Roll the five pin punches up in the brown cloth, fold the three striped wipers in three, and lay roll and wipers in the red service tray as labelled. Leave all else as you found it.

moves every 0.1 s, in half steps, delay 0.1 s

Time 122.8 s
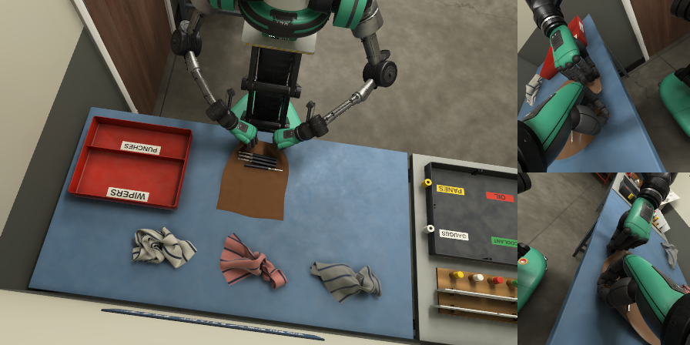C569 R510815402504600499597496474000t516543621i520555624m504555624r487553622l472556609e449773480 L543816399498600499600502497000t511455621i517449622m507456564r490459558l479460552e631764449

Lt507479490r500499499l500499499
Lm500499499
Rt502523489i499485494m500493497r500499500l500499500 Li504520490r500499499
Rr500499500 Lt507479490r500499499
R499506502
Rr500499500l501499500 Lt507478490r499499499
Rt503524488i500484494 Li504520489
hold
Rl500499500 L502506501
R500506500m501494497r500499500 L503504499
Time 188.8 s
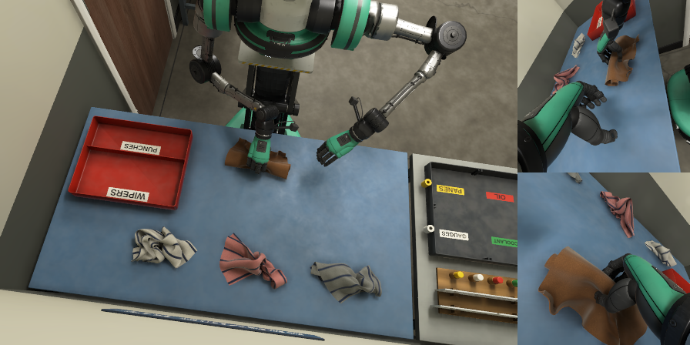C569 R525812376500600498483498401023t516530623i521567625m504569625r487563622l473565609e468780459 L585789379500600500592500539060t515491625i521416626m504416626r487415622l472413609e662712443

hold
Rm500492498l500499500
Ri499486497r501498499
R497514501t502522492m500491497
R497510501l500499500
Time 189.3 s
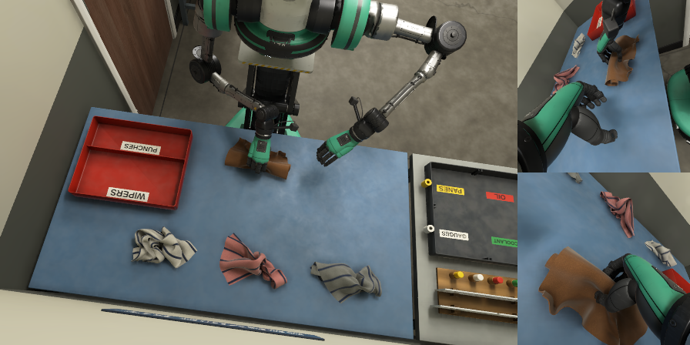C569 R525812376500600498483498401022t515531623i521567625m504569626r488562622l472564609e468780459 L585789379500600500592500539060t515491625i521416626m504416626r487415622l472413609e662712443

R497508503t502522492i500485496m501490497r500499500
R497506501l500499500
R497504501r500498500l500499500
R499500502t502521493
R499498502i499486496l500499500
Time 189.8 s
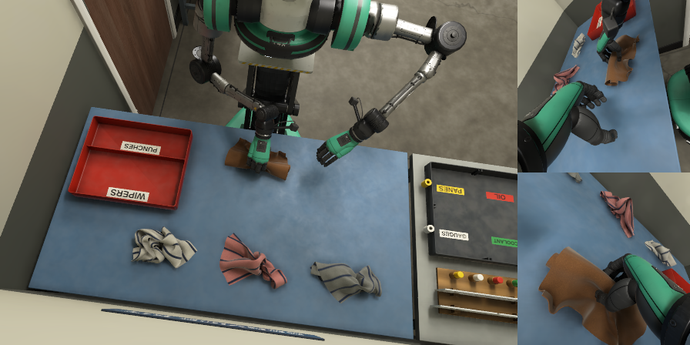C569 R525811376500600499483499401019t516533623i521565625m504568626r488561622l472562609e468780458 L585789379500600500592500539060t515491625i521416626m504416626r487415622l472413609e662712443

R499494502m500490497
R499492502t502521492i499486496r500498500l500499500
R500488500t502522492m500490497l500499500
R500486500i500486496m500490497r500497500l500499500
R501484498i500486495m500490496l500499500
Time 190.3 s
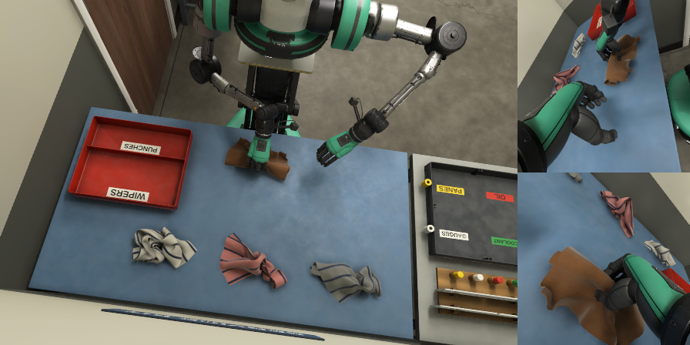C569 R525810376500600500483500401017t516533624i520564626m504567626r488560622l472561609e468780458 L585789379500600500592500539060t515491625i521416626m504416626r487415622l472413609e662712443

R500486500t502523491i500485495m500489496l500498500
R500486500r500497499
R500486500
R500486500
R500488500t502524490
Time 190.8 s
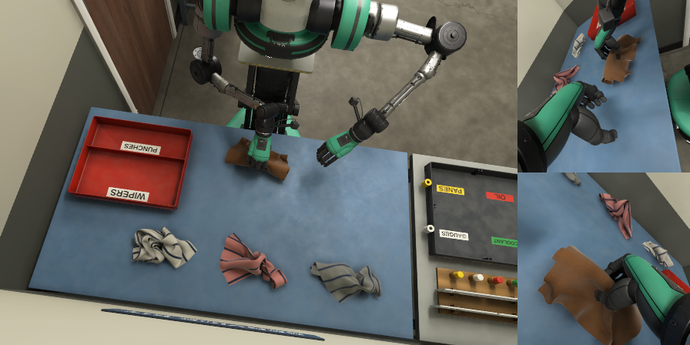C569 R525807376500600499483499401017t516533624i521563625m503566626r487559622l472559609e469780458 L585789379500600500592500539060t515491625i521416626m504416626r487415622l472413609e662712443

R500486500
hold
hold
hold
hold
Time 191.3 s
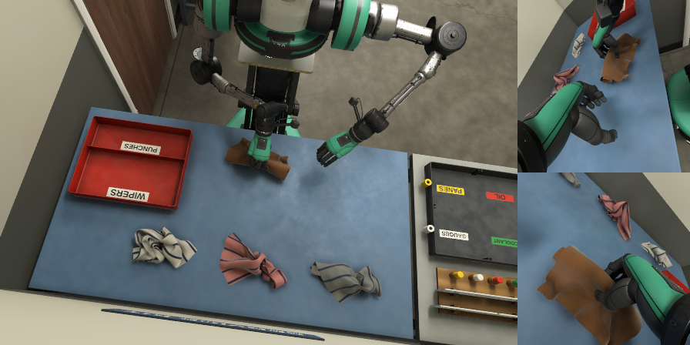C569 R525806376500600499483499401016t516533624i521563625m503565626r487559622l472559609e469780457 L585789379500600500592500539060t515491625i521416626m504416626r487415622l472413609e662712443

Ri500485495
hold
Rt501525490i499485495
Rm501490496
Rl500499500
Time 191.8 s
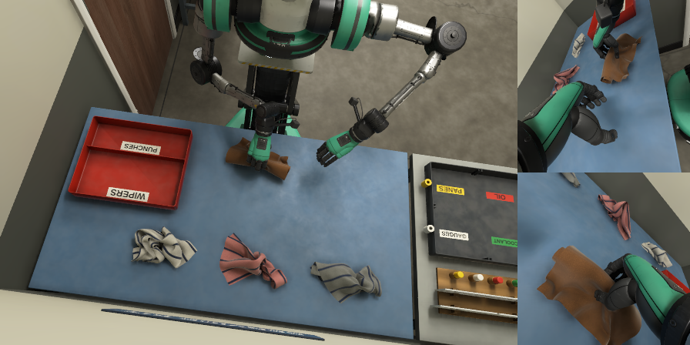C569 R525806376500600499483499401016t516533624i521563625m503565626r487559622l472559609e469780457 L585789379500600500592500539060t515491625i521416626m504416626r487415622l472413609e662712443

hold
hold
R499490502497500501500
R497480501493498502500
R494468500489496502500m501489496
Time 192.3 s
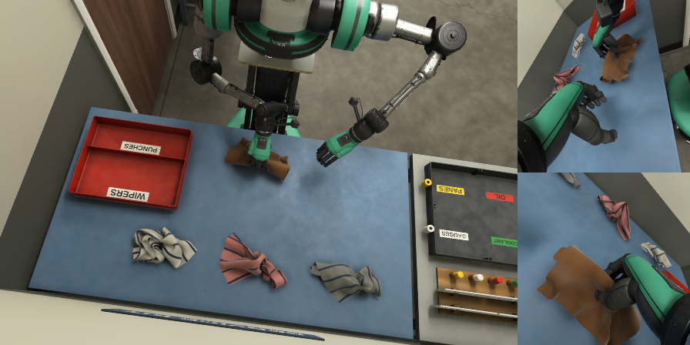C569 R525805376500600498483498401016t516533624i521563625m504565626r487559622l472558609e469780457 L585790379500600500592500539060t515491625i521416626m504416626r487415622l472413609e662712443

R491460497482496502500
R486458497480494503500r500498500
R482460496480494503500e464494506
R478464497480494503500i500485495
R472466495480496502500r500498499
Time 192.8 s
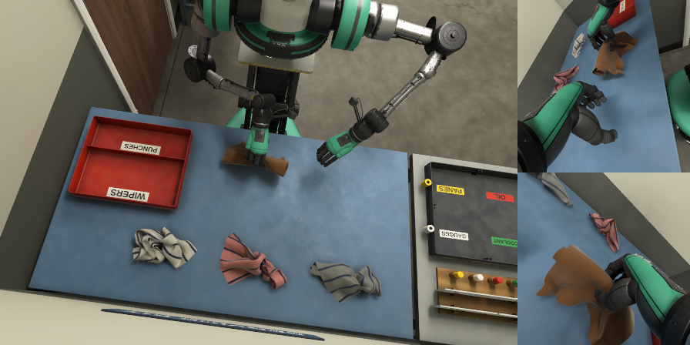C569 R521796374498598482488482402016t516533624i521563625m504565627r487558622l472558609e463779459 L585789379500600500592500539060t515491625i521416626m504416626r487415622l472413609e662712443

R468470495480496502500
R461470495480496502500
R453474496482496502500t501526490
R447474494482496502500
R443476495480494502500i499485495
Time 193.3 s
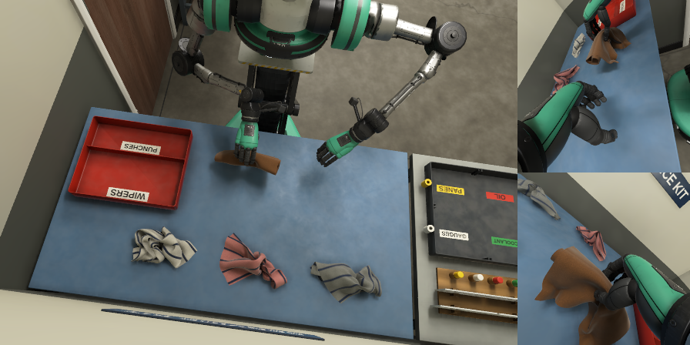C569 R511790372498594466492466406016t517532624i521562625m504564627r487558622l472558609e452776463 L585790379500600500592500539060t515491625i521416626m504416626r487415622l472413609e662712443

R438478495480494502500e432466531
R432482495480496502500r500498500e431460533
R428486494480498502500e434456536
R426488493482496502500
R428490494484496503500
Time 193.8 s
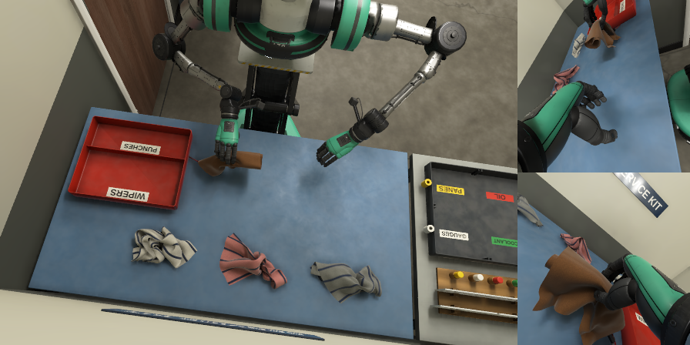C569 R492785369499586449497449414016t517532624i521562625m504563626r487557622l472558609e432765474 L585789379500600500592500539060t515491625i521416626m504416626r487415622l472413609e662712443

R442494497487498502500
R463496498491498501500
R482496498l500499500
R494498500497500501500
R499498502
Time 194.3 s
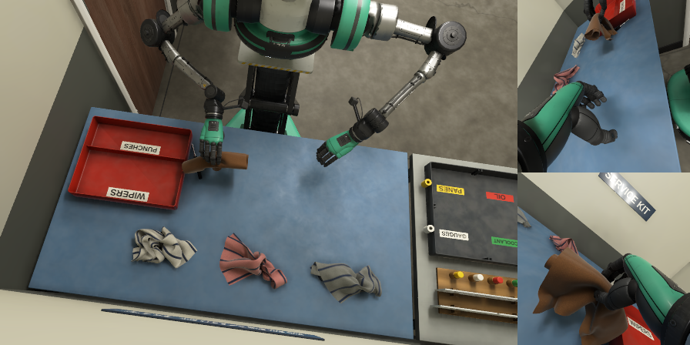C569 R484784368500582443499443418016t517532624i521562625m504563626r487557622l472558609e426759478 L585789379500600500592500539060t515491625i521416626m504416626r487415622l472413609e662712443

hold
hold
hold
hold
hold
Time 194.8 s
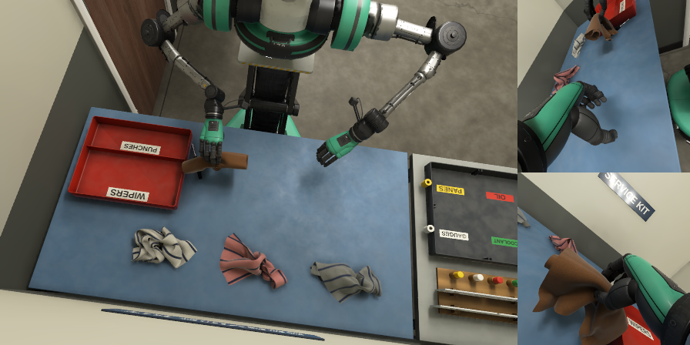C569 R484785368499582443499443418016t517532624i521562625m504563626r487557622l472557609e426759479 L585789379500600500592500539060t515491625i521416626m504416626r487415622l472413609e662712443

hold
hold
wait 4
R504498501499500502500
R506498500500500506500
R513500500500500511500
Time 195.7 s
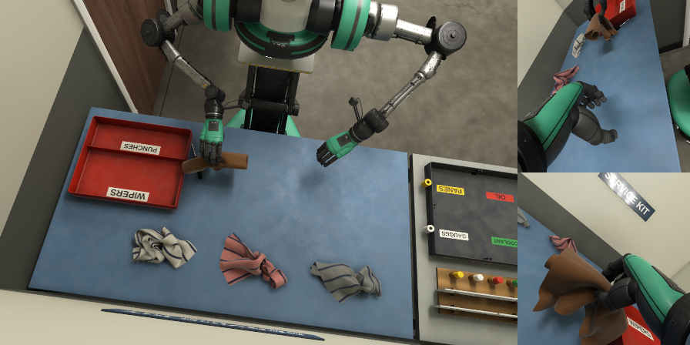C569 R484785368499582443499443418016t517532624i521562625m504563626r487557622l472557609e426759478 L585789379500600500592500539060t515491625i521416626m504416626r487415622l472413609e662712443

R518500498501500515500
R522504497500500517500
R525504496500500519500
R527508497500500519500i499485495m500493497
R527508497500500519500e527522478
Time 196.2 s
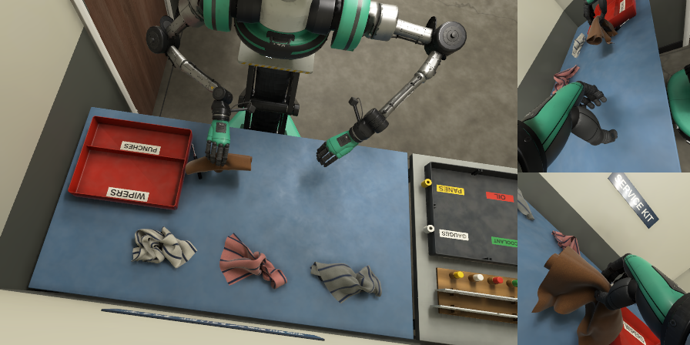C569 R488786367487581443507443418014t517533624i521562625m504561625r487556622l472557609e432765474 L585790379500600500592500539060t515491625i521416626m504416626r487415622l472413609e662712443

R529512495501500515500e529522478
R532516492500502513500i500484495e533524480
R535522491500502511500
R533524490500500511500t501526490
R534524488500500511500t501527490m500492497r500499499
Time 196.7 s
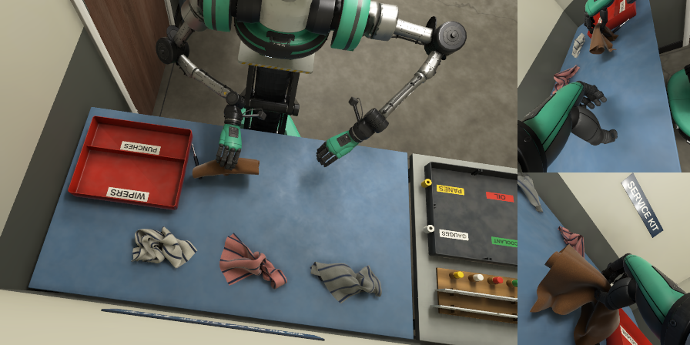C569 R496791365476579444513445418014t517533624i522562626m504561625r487556622l472557609e441771469 L585789379500600500592500539060t515491625i521416626m504416626r487415622l472413609e661712443

R536518489499502510500
R537512490500502506500r500499500l500499500
R538508488i498483494r500499500
R539504486498502499500t501528489m501491496
R541500487499502497500
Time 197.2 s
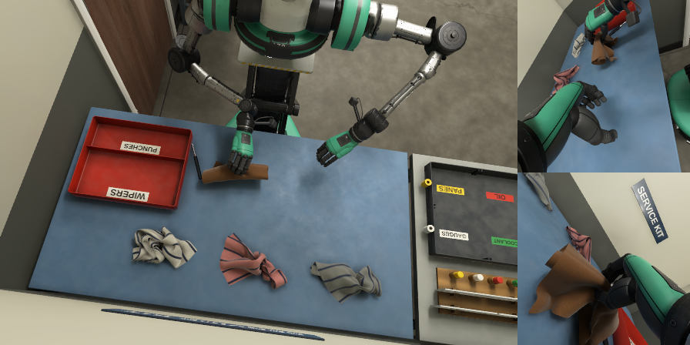C569 R505796362471578444515446417014t517533625i521562626m503561626r487555622l472556609e451776464 L585790379500600500592500539060t515491625i521416626m504416626r487415622l472413609e662712443

R543500487500502494500
R543500485500502494500i500483494
R541500485498504495500e536508476
R541498487498504495500
R537500490500502494500r500499500
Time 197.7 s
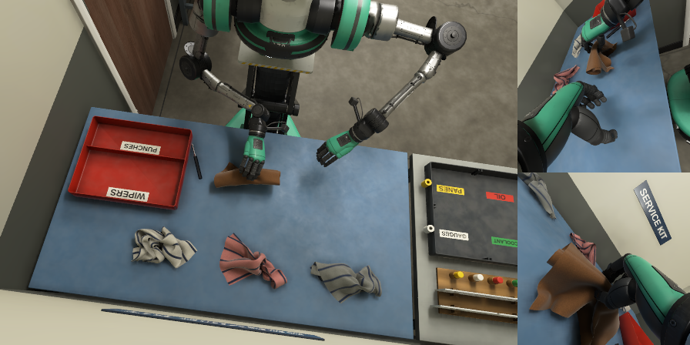C569 R515796358473578444511445417014t517533625i521562626m504561626r487554621l472556609e460779460 L585790379500600500592500539060t515491625i521416626m504416626r487415622l472413609e662712443

R533500490500502494500
R529504495498502493500
R525508500497502490500
R521516512498504487500
R519522519498504482500
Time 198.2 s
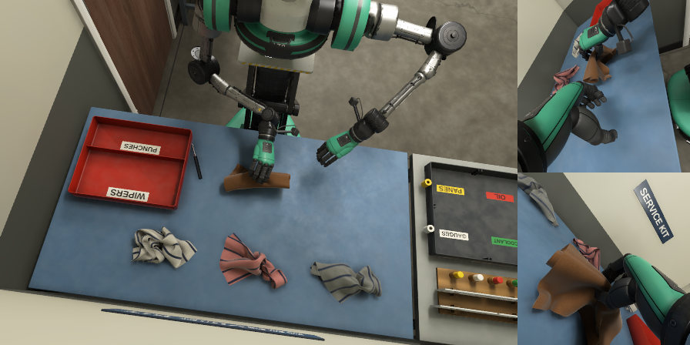C569 R523798356477580444505444418014t516533625i521562626m504561626r487554621l472556609e467780458 L585790379500600500592500539060t515491625i521416626m504416626r487415622l472413609e662712443

R516526527498504482500t502528489
R513524530498502482500
R508522530498502487500
R504520531499502491500l501499500
R503518533498500493500
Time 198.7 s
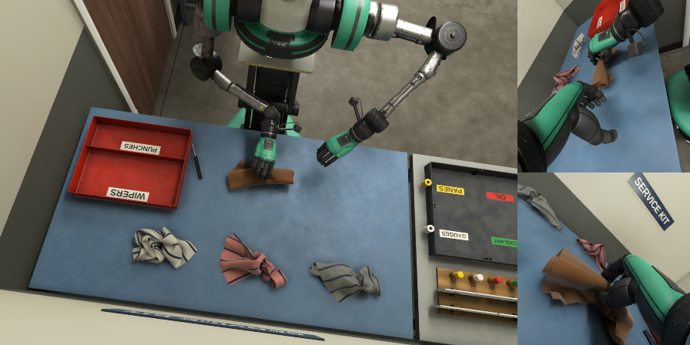C569 R527805362487582444495443418014t515532625i521561626m504561626r487554622l472556609e469781464 L585790379500600500592500539060t515491625i521416626m504416626r487415622l472413609e662712443

R504516537498500493500
R504516537500500494500
R502514537500500494500
R503512529500500494500r501495498e488498515
R502510520
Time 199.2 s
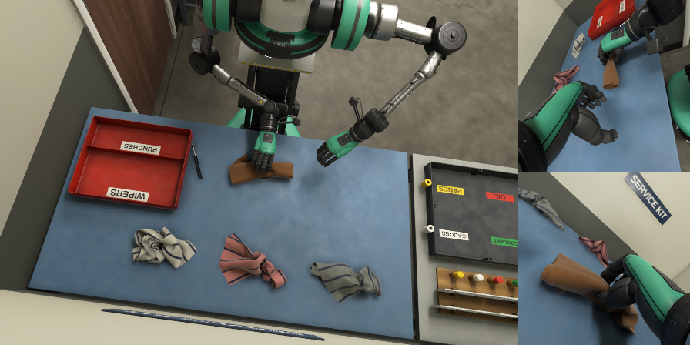C569 R528809371491582443492442419014t514532625i521560626m504562626r486557623l473555609e466782471 L585789379500600500592500539060t515491625i521416626m504416626r487415622l472413609e662712443

hold
R499506504
hold
hold
Ri499486495
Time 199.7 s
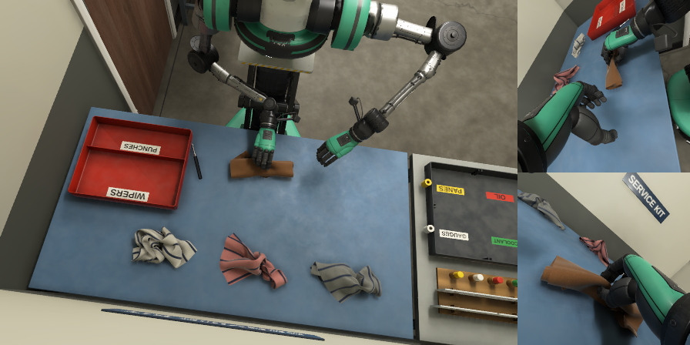C569 R529809374493581442490442419003t514541623i521559625m504559625r487554621l473555609e465781472 L585789379500600500592500539060t515491625i521416626m504416626r487415622l472413609e661712443

hold
Rt503517493i499487495m500493498r501498499
R500502500t502506497i500494497m500498499r500503500l499505500
R500498500t501493501i500502499m500503500r500508500l499509500
R500496500t501485502i500508500m500508500r500513500l499512500
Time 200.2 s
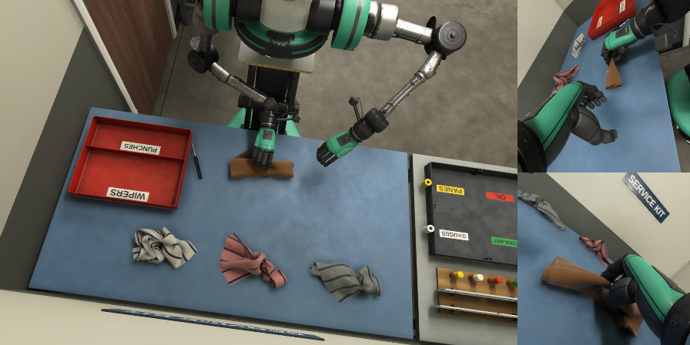C569 R529809374493581442490442419003t514541622i521559625m504559625r488555621l473556609e465781472 L585789379500600500592500539060t515491625i521416626m504416626r487415622l472413609e662712443

R500492500t501488502i500505500m500504500r500507500l500507500
R500492500t500488501i500508500m500507500r500508500l501508500
R500490500503500499500t500496500i500503500m500503500r500503500l501504500
R498490499507500498500t500492500i500508500m500508500r500508500l500508500
R496480499514498496500t500493500i500508500m500508500r500508500l500508500
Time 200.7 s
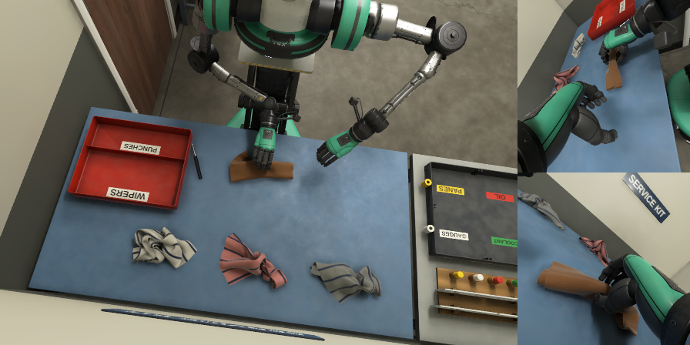C569 R529807374493583444490443418028t515525624i521568625m504568625r487568621l473571609e465781472 L585789379500600500592500539060t515491625i521416626m504416626r487415622l472413609e662712443

R494460498520494497500m500506500l500506500
R488448498520486498500
R478448497513478500500
R463454496508472501500
R451460494506468500500
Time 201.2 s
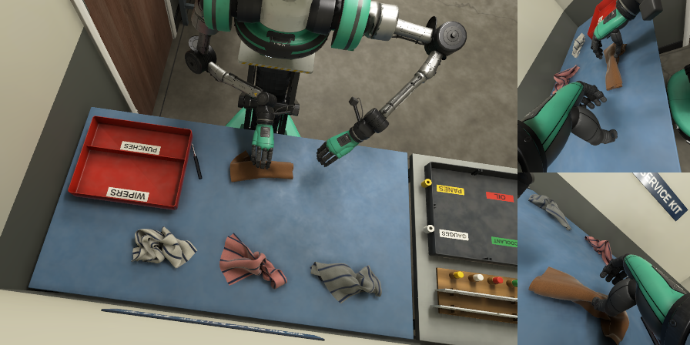C569 R526798374499589455497455411042t515519624i521576625m504575625r487576621l472578609e461780470 L585789379500600500592500539060t515491625i521416626m504416626r487415622l472413609e662712443

R444468491506468500500e398456481
R442476490506468500500
R442484490506468500500
R446492492503468499500
R447498494501468498500
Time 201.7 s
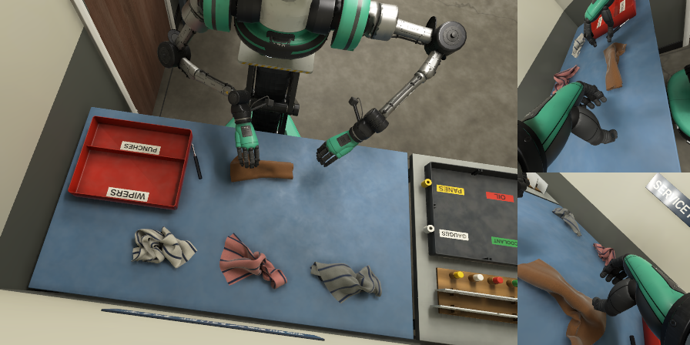C569 R513791372510592461524460411042t515519624i521576625m504575625r487576621l472578609e437769466 L585789379500600500592500539060t515491625i521416626m504416626r487415622l472413609e661712443

R449502495500468500500
R448502492500468500500
R448504490501468498500
R450504491501468498500
R452506492501468498500
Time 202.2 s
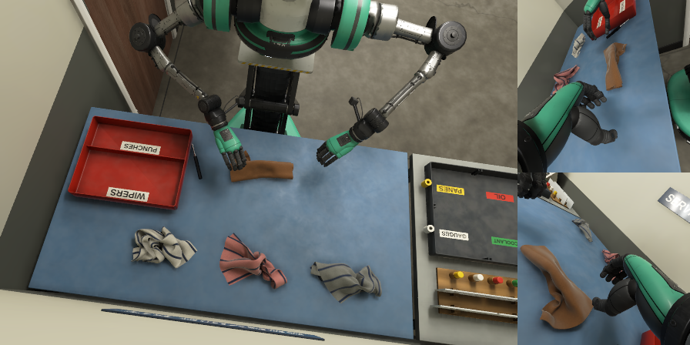C569 R501791370521592466548460422042t515519624i521576625m504575625r487576621l472578609e419749464 L585789379500600500592500539060t515491625i521416626m504416626r487415622l472413609e662712443

R453508494501472498500
R461508495501478498500
R467508493500484500500
R470508494502486501500
R468510493502482501500e499496497
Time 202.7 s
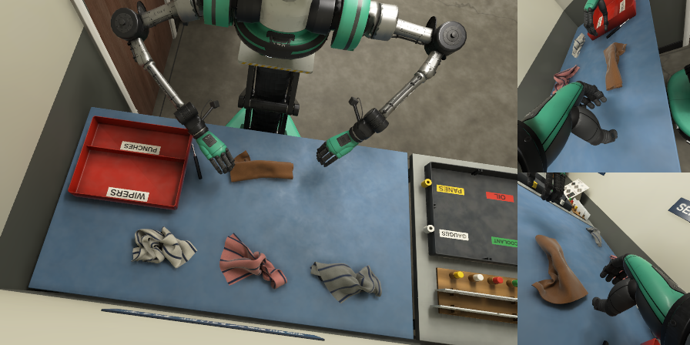C569 R490793368529591471564459435042t515519624i521576625m504575625r487576621l472578609e411730458 L585789379500600500592500539060t515491625i521416626m504416626r487415622l472413609e662712443

R460514492500474500500
R453518490499470497500
R450524491499468497500
R456524491498472499500
R468520493498480499500
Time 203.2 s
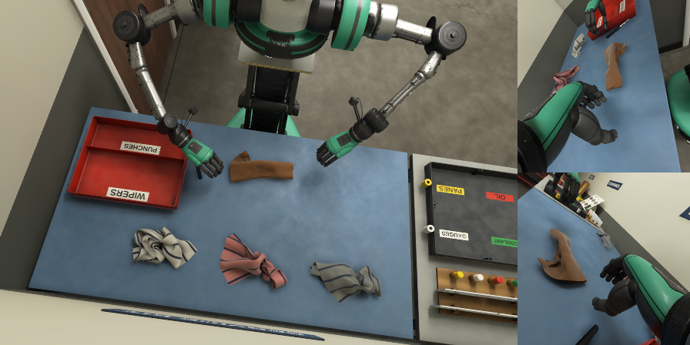C569 R479798366535591478576459450042t515519624i521576625m504575625r487576621l472578609e413734458 L585789379500600500592500539060t515491625i521416626m504416626r487415622l472413609e662712443

R480512495500488500500
hold
hold
hold
Rt500499500
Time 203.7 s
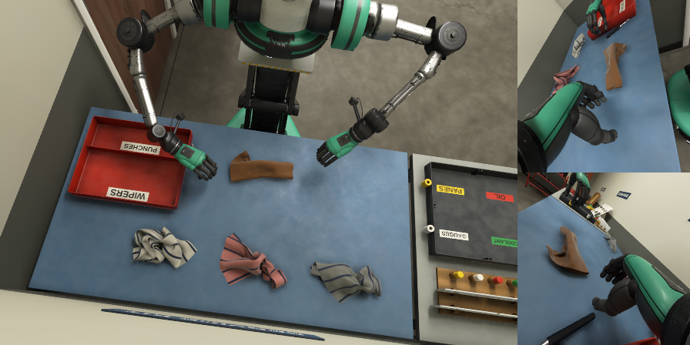C569 R474801365537591481581459458042t515519624i521576625m504575625r487576621l472578609e415737456 L585789379500600500592500539060t515491625i521416626m504416626r487415622l472413609e662712443

Rt500494501i499507502m500493497r500496499
Rt500484502i497515502m501476482r501480490l502489498
Rt500476500i496523500m502472466r502466470l505471487
Rt500477498i495521497m502480460r502471453l506463465
Rt500485497i497513497m501493473r502486461l504476458
Rm501497488r501498477l501492469
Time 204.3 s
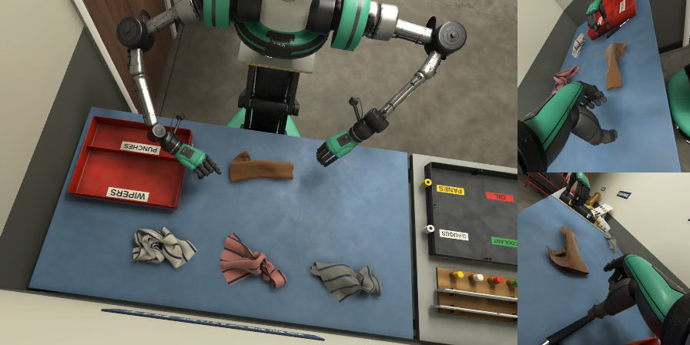C569 R474801365537591481581459458063t515495625i517600626m506546590r489541590l478547593e415737456 L585789379500600500592500539060t515491625i521416626m504416626r487415622l472413609e662712443

Ri500502499m500499493l500499488
Rr500501497l501500498
R500500500500498500500t500502501i500498501m500500497l500501497
R499500502501494503500i500498501
R497500501501490504500t500504501i500490501r500500499
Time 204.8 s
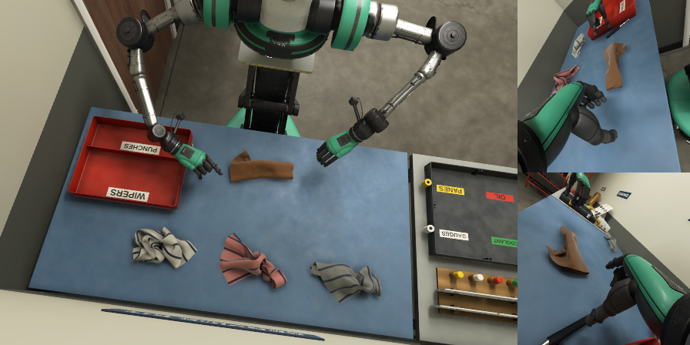C569 R474801365537591482581459458071t515488623i515605624m506544575r490540567l479539563e415737456 L585789379500600500592500539060t515491625i521416626m504416626r487415622l472413609e662712443

R498500499502486507500t500506501i500493501
R497500501503480510500t500510501i500492500l501500499
R497500501504478512500t500512501i499493498
R495500502504478514500i500491494
R495500502504476514500i500489486
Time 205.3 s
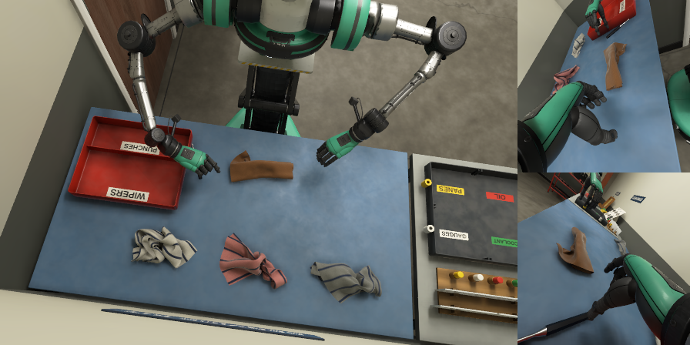C569 R473801365532594489590467471049t515502627i515590624m506543574r490540566l479539560e416737450 L585789379500600500592500539060t515491625i521416626m504416626r487415622l472413609e662712443

R494500504504476514500t500501497i501489485
R494502504504476512500t500504492i501490489e509492469
R494504504504476514500t500509485i501490496
R492502504504478514500t501510484i501491499
R494502506501478515500t501510489i501495500
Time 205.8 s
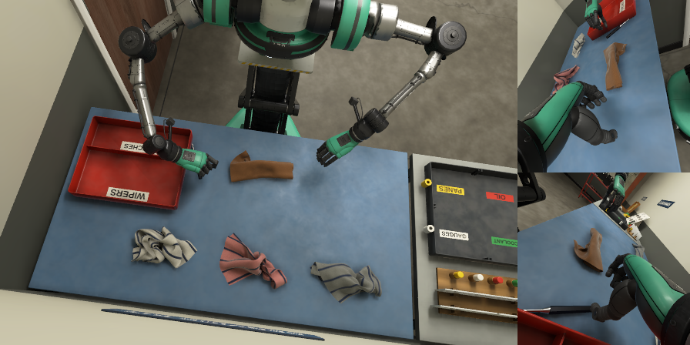C569 R471802367523597497597477489034t515510618i516574608m506543574r490540566l479539560e418736444 L585789379500600500592500539060t515491625i521416626m504416626r487415622l472413609e662712443

R492504510499478515500t501510495i500496500
R492504512499478515500t501510498
R489506513500478517500t500501499i500498499
R490506511498478516500t500502499i501494498m500500498r500500499l500500498
R490508511498478516500t500501500i500499500m500501500r500500501l500499500
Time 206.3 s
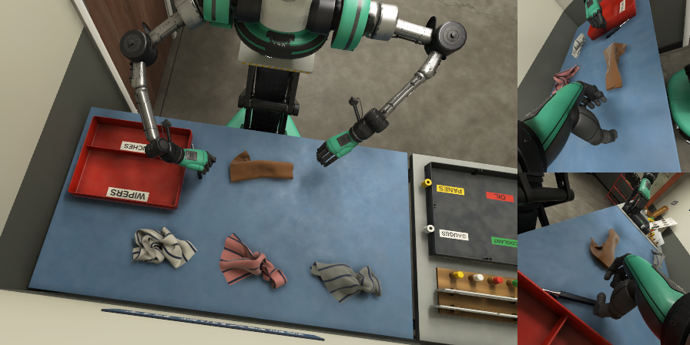C569 R469803369510600500599490509016t517524606i517567608m506543574r490540566l479539560e420735440 L585789379500600500592500539060t515491625i521416626m504416626r487415622l472413609e662712443

R490510509499478515500t501503501m500500501r500500501l500500501
R491514507500480513500t501501500i500501500m500500501l500500501
R490520503500486511500t501505498i501495498m500500498r500500498l500501499
R491530501500492506500t500501500i500501500m499500500r500500499l501500500
R494534500t500501501m500500501l501500500
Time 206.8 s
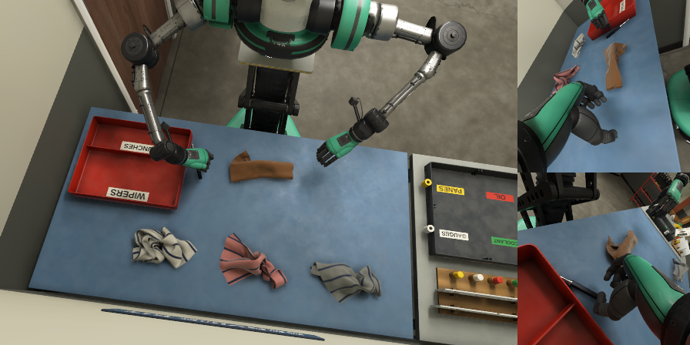C569 R465807371497600500596503527010t517528605i518563606m506544573r490540565l479539559e422736437 L585789379500600500592500539060t515491625i521416626m504416626r487415622l472413609e662712443

R496530499t500500501r500500501l500500501
R496518499
R498508499
hold
hold
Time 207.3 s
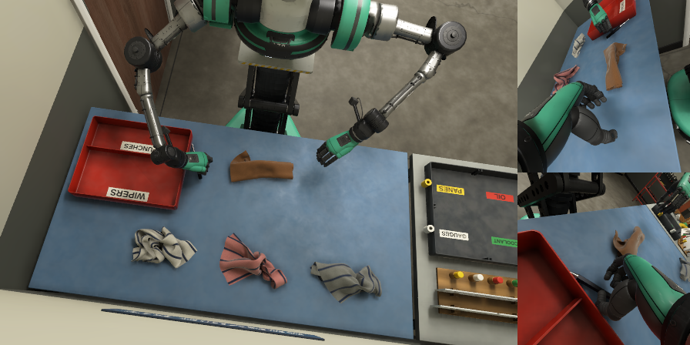C569 R464813371497600499596503527012t517528606i518566607m506544574r490540566l479539560e423737436 L585789379500600500592500539060t515491625i521416626m504416626r487415622l472413609e662712443

hold
Rt500499500
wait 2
Rt500501500i500499500
R501500496
R502502494499502502500
R505506493t500503499i500497499m500500499r500500499l500500499
R504508495499502502500t501506498i501494498m500500497r500500497l500500497
R501510498t500499500i500499500m499500500r499500500l500499500
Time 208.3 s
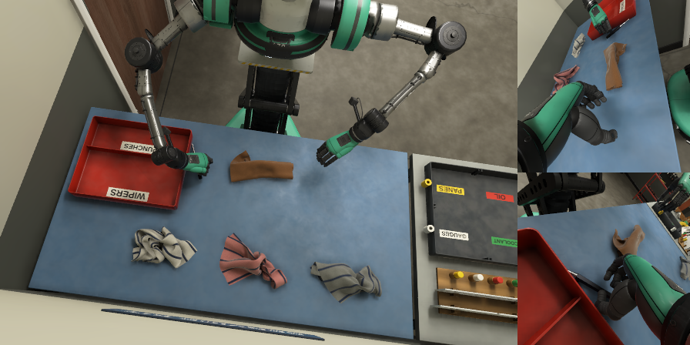C569 R465813370496600499596504526010t517529606i518565607m506543574r490540566l479539560e424738436 L585789379500600500592500539060t515491625i521416626m504416626r487415622l472413609e662712443

R500512500t500498501i500502501m500500501r500500501l500500501
R500512500
R500512500
R500510500
R500510500
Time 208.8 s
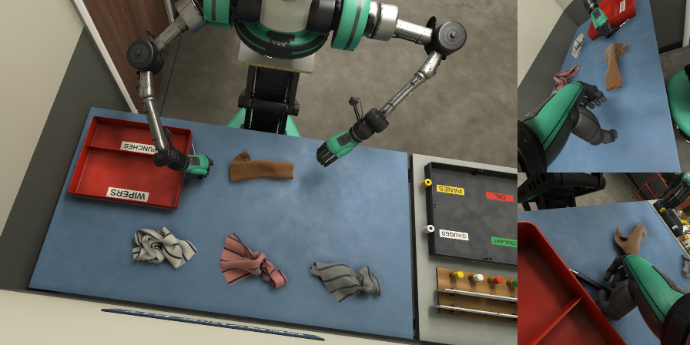C569 R465816370495600499596505526010t518529606i518565607m506543574r490540566l478539560e425739435 L585789379500600500592500539060t515491625i521416626m504416626r487415622l472413609e662712443

R500506500
R500504500
hold
hold
hold
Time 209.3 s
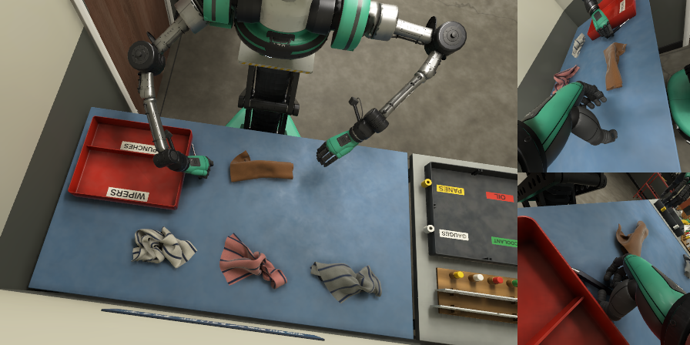C569 R465818370495600499596505526010t518529606i518565608m506543574r490540566l478539560e425740435 L585789379500600500592500539060t515491625i521416626m504416626r487415622l472413609e662712443

hold
R500500500
hold
R500502500
hold
R500502500
R500502500
R499504502
hold
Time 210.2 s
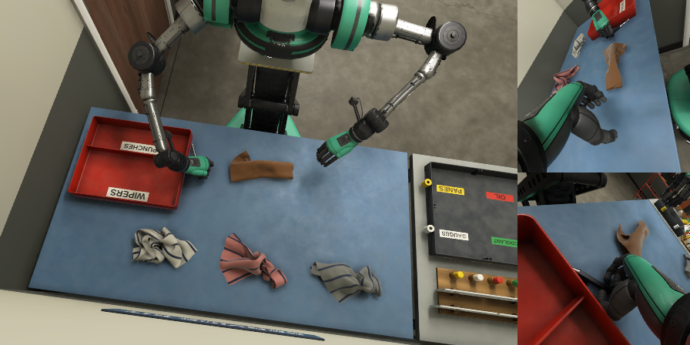C569 R465819370495600499596505526010t518529606i518565608m506543574r490540566l478539560e426740435 L585789379500600500592500539060t515491625i521416626m504416626r487415622l472413609e662712443

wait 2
Rt500505500i500495500
hold
Ri500495500
Ri501495500
Ri500500501
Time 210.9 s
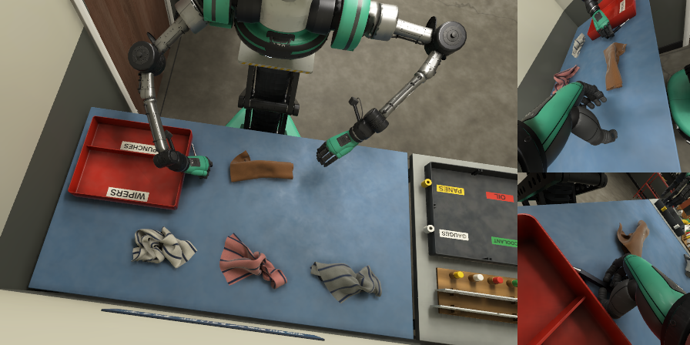C569 R465819370495600499596505526003t518534606i518560608m506543574r490540566l478539560e426740435 L585789379500600500592500539060t515491625i521416626m504416626r487415622l472413609e662712443

Rt500499499i500499499l501500499
R500502500t500501498i500498498m500500497r500500497l501500497
hold
Rt501503499i501496499m500500497r500500497l500500497
Rm500500497r500500497l500500498
Rm500500497r500500497l500500498
